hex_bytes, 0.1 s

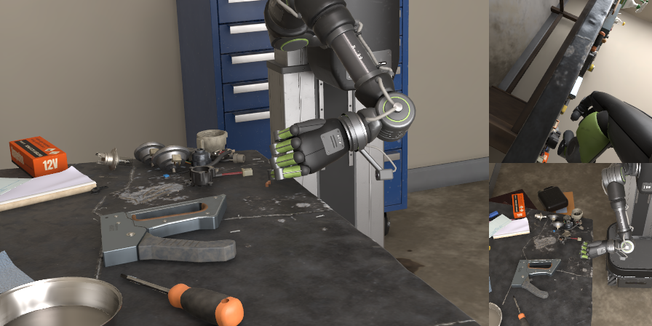R 24 401 1253, -86 34 38, -42 -7 -90, 12, tips 18 31 98, 21 68 97, 7 50 70, -12 46 63, -25 44 58. Camera 429, -2 30 96, 100 5 0

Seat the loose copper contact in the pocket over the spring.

7E38027F781D8DD7B8DCF800800800800800800800800800800800800800800800
